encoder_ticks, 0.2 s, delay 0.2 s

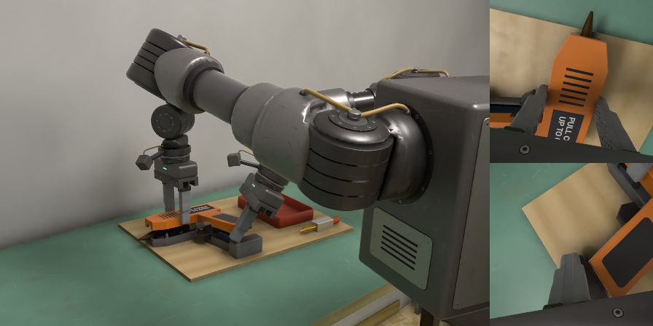R joints 89 -11 -98 78 -53 -3 -83, 484 210 60, 8 49 -87, 99 -15 0, 0. L joints 103 22 -125 66 -70 27 55, 622 291 63, -8 -2 -100, 98 20 -8, 54. Torso joints 661. Base. Camera -499 655 548, 87 -40 -30, -41 -91 3
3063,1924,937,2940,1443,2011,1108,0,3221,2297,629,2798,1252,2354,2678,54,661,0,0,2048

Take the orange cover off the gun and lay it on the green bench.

3075,1928,943,2952,1427,2017,1120,0,3240,2326,641,2835,1266,2309,2691,44,660,0,0,2048
